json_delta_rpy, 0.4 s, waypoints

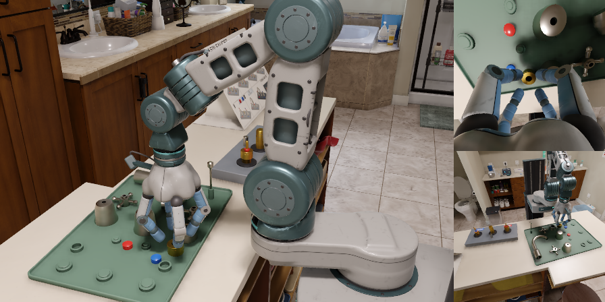R 440 30 56, -1 0 -100, -81 -59 0, 41, tips 0 -30 157, 30 0 158, 0 30 157, -30 0 158. Base. Camera 83 696 589, 31 -85 -43, -94 -34 -1

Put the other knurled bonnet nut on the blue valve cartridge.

{"arm": {"position": {"x": -0.4, "y": 0.6, "z": -31.5}, "rotation": {"roll": -0.3, "pitch": -0.3, "yaw": 0.5}, "grip": 0.26, "thumb": {"thumb_x": 0.0, "thumb_y": -0.1, "thumb_z": -0.8}, "index": {"index_x": 0.1, "index_y": 0.0, "index_z": -0.8}, "middle": {"middle_x": 0.0, "middle_y": 1.1, "middle_z": 0.4}, "ring": {"ring_x": 0.1, "ring_y": 0.0, "ring_z": 0.0}}, "base": {"forward": 0.1, "left": 0.0, "turn_left": 0.0}}
